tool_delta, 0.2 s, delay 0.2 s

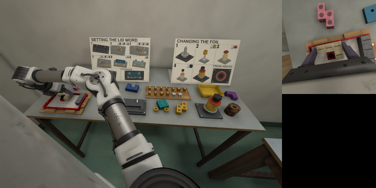R -473 462 484, 3 88 47, 100 0 -7, 81. Base. Camera 510, 0 70 72, 100 0 0

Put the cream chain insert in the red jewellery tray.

R498500503500500500497 B500500500
